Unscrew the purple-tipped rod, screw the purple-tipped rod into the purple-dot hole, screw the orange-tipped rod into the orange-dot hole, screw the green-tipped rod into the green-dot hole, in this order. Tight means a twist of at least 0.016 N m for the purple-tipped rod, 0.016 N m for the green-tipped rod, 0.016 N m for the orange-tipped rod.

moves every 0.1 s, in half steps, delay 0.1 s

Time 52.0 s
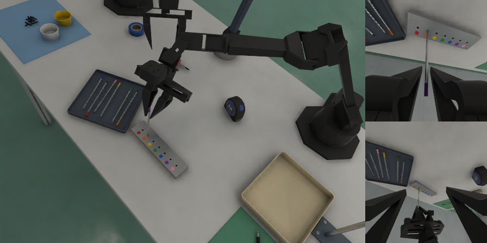C557 R501639396504584446600499507066 L496644342458576451577502436013

L499458504494614511500
L499468502496602512500
L498472499497592510500
L494488498500586507500
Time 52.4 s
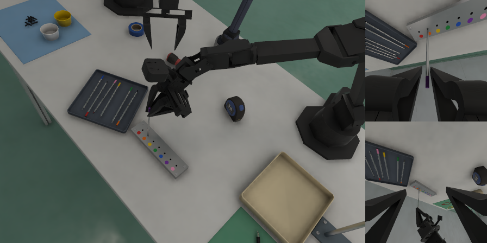C557 R501639396504584446600499507066 L496646343438577484523499403013

L491506498503590502500
L490516503506602499500
L491524506508614496500
L494506508510624500500
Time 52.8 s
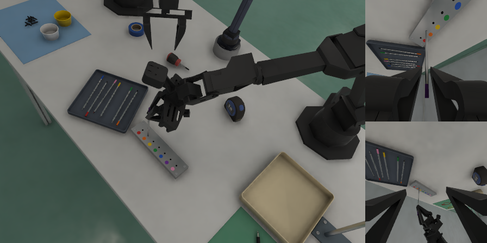C557 R501639396504584446600499507066 L496649344438578512477497403013

L498484509509624504500
L504460508506604509500
L509444504502576511500
L508446503502544511500
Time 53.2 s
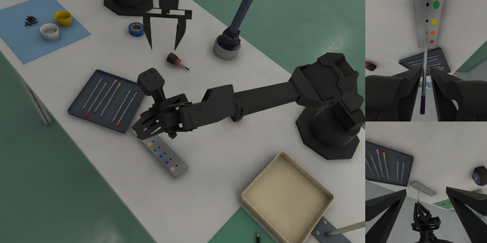C557 R501639396504584446600499507066 L496650345462577552419500441013

hold
hold
L497478500499504504500
hold
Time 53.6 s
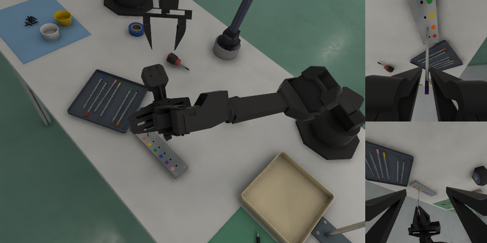C557 R501639396504584446600499507066 L497647345468576557412498452013

hold
L499460502498486509487
L500442503497466510500
L497430500498432513500
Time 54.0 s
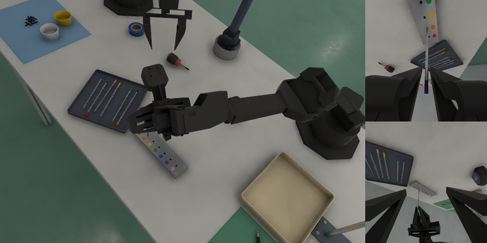C557 R501639396504584446600499507066 L496649345468576556413500451005

L497420500498402513500
L497422498499382514500
L500424497501376516500
L501424496500384517500
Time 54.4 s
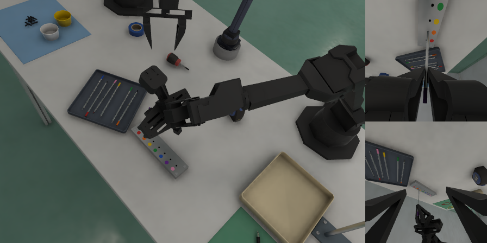C557 R501639396504584446600499507066 L496649344445577532450501413004

L502428497500394517500
L498446499498406513500
L496462499498412509500
L496468499498412506500
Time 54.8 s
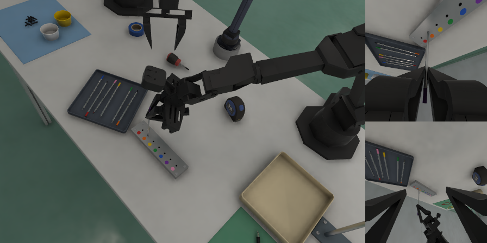C557 R501639396504584446600499507066 L495649343436577500503502400004

L496468499496404505500
L497468498496392505500
L499466494494384505500
L502464497494394505500
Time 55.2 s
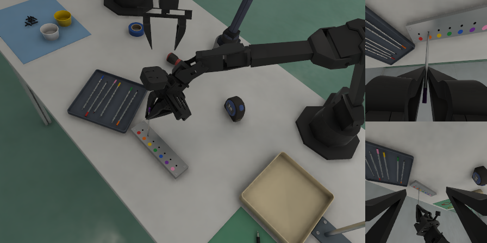C557 R501639396504584446600499507066 L496649342446578468554503416004

L503464500494414505500
L502464501495444506500
hold
hold
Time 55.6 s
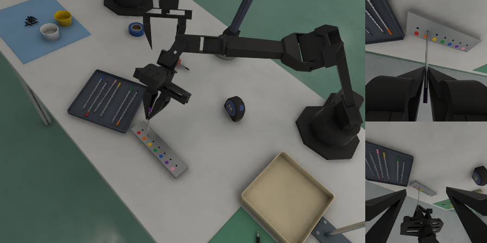C557 R501639396504584446600499507066 L497649341470577443589502455003

L498430503499516512510
L498400503500540517509
L495394506498578519500
L496402505498604519500
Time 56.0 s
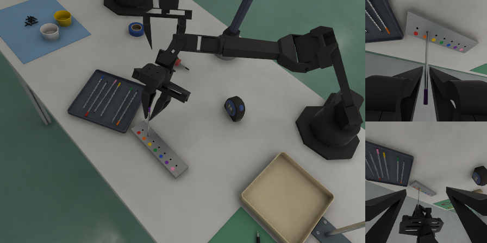C557 R501639396504584446600499507066 L496647342465577446585501447012

L498432503495616514500
L502458501493614512500
L503466500494602511500
L501470496497592510500
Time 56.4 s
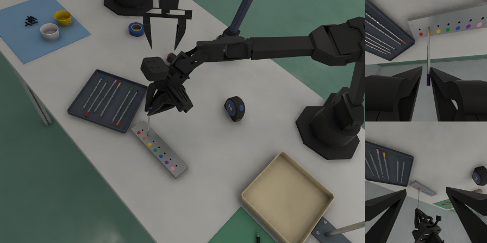C557 R501639396504584446600499507066 L496645343440576476536499407012

L496486495501586506500
L494506495503588502500
L492516501507600500500
L491524506510614497500
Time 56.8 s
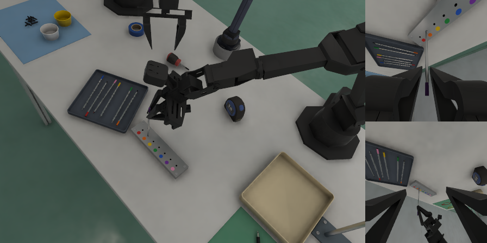C557 R501639396504584446600499507066 L496647343436577503491497400012

L493504510510624500500
L498480509509624504500
L504456508506604509500
L509442504502576511500
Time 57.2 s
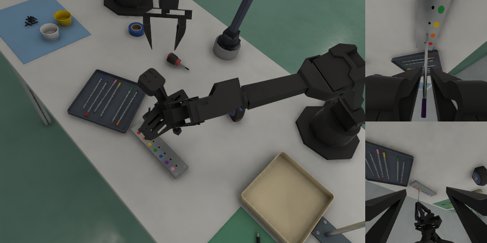C557 R501639396504584446600499507066 L495651345457578546427500431012

L509446502500546510500
hold
hold
L497478500
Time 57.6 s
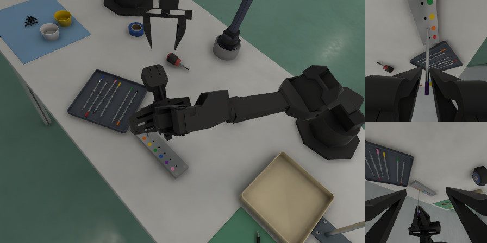C557 R501639396504584446600499507066 L497647345468576556412498452012

hold
hold
L496458502498484509487
L495438504499464512500
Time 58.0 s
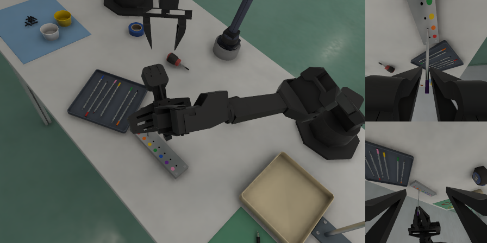C557 R501639396504584446600499507066 L497646345469576556412498453012

L494428501498430513500
L496416499498404516500
L497418498500384517500
L498420496500376517500
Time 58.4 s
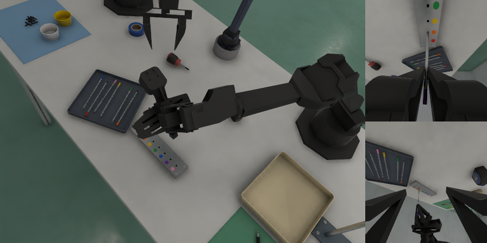C557 R501639396504584446600499507066 L496649344456577545429501429003

L501420496500382517500
L501424496500392517500
L495442496498406516500
L491460498497412510500
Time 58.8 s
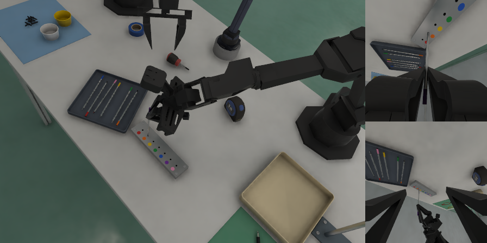C557 R501639396504584446600499507066 L496649343437578508489502401003

L491466498497410508500
L492466497497402508500
L494466495497390508500
L495464494497384508500
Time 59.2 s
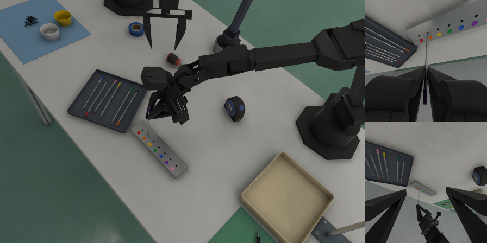C557 R501639396504584446600499507066 L496649342444578472547502412003

L499464494496392509500
L500464497496412509500
L500464497494444508500
hold
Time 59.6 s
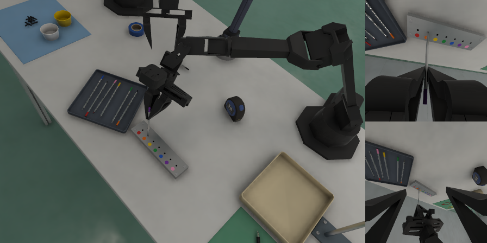C557 R501639396504584446600499507066 L496649342465577447585502447003

hold
L501428498498516513510
L504400498500540517509
L503392500498576519500
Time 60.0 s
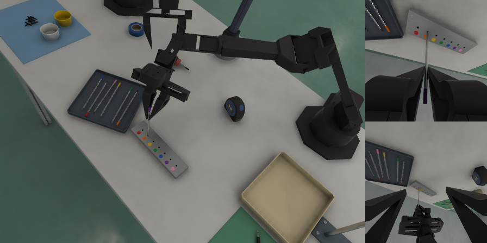C557 R501639396504584446600499507066 L497649341471577443590501456010

L499398502498604519500
L499430502495616514500
L499458502494614511500
L497466500496602512500
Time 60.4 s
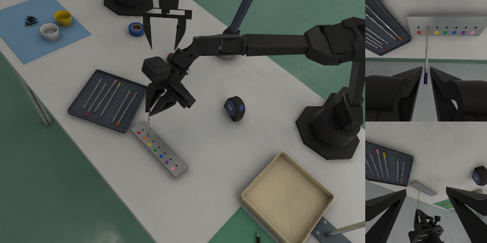C557 R501639396504584446600499507066 L496643342447576463558501418012

L496470499497592510500
L494488498500586507500
L491506498503588502500
L489518502506600499500
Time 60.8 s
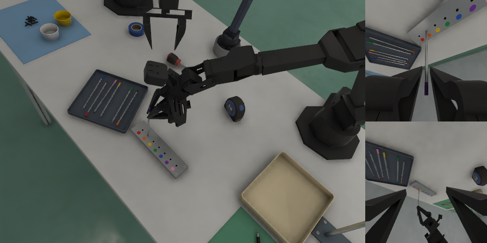C557 R501639396504584446600499507066 L496646343436576499498497400012

L488526506508614496500
L493506510510624500500
L497482510509624504500
L502458507506604509500
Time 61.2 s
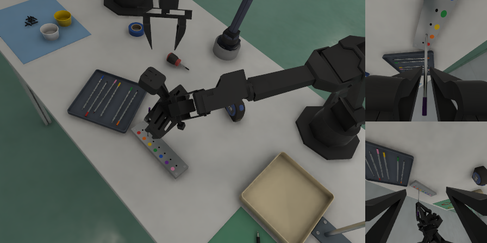C557 R501639396504584446600499507066 L495652344450578537439500420012

L506442505502576511500
L506446502500546510500
hold
hold
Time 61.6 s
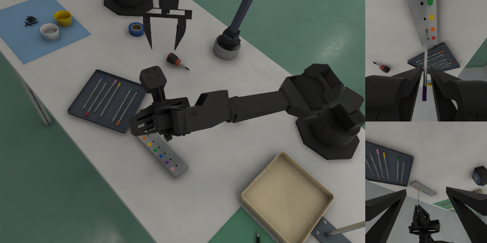C557 R501639396504584446600499507066 L496647345467576556413498451012

hold
L499456502498486509487
L500438503499466512500
L499428502498430513500
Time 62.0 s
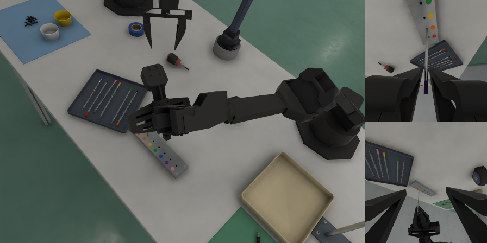C557 R501639396504584446600499507066 L496648345468576556412499452006

L498424499499402514500
L500426497499384514500
L501430496501378516500
L501430496501384516500
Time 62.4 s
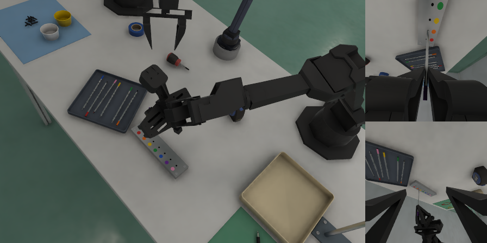C557 R501639396504584446600499507066 L496648344445577532450501413003

L502434497501394516500
L500450497499404512500
L496468499497412508500
L497472498496410505500
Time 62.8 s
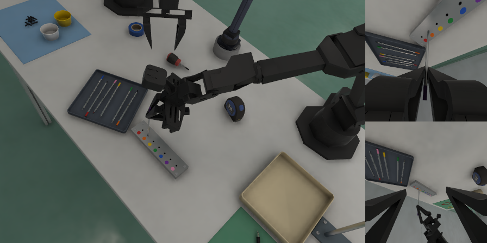C557 R501639396504584446600499507066 L495648343436577496509503400004

L498474496496404505500
L499474494496392502500
L499472494495384504500
L502472494495394504500
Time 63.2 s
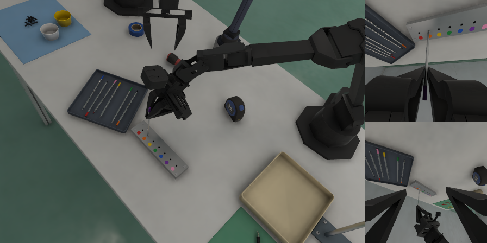C557 R501639396504584446600499507066 L496648342448577464561503421004

L504472495495414506500
L502472497495444506500
hold
hold
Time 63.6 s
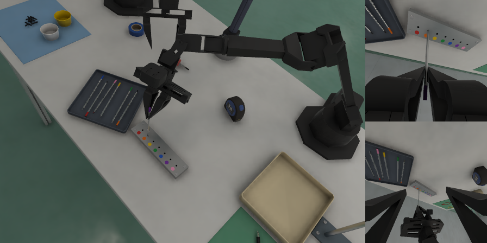C557 R501639396504584446600499507066 L497648341469577444589503455003

hold
L500436500500516510510
L500408500499540514509
L499402502498576516500
